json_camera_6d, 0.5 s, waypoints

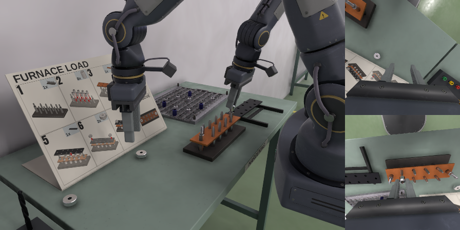R 192 -38 868, -17 85 49, -58 32 -75, 16. L -91 37 611, 1 92 39, -13 39 -91, 44. Base. Camera 418, -1 -92 -39
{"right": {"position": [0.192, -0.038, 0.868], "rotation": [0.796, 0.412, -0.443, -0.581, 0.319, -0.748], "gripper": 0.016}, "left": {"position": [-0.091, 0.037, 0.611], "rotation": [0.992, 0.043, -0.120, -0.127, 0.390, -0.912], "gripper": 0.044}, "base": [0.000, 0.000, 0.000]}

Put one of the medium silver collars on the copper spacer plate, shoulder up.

{"right": {"position": [0.192, -0.032, 0.870], "rotation": [0.796, 0.411, -0.444, -0.581, 0.317, -0.749], "gripper": 0.000}, "left": {"position": [-0.091, 0.037, 0.611], "rotation": [0.992, 0.043, -0.120, -0.127, 0.391, -0.912], "gripper": 0.044}, "base": [0.000, 0.000, 0.000]}
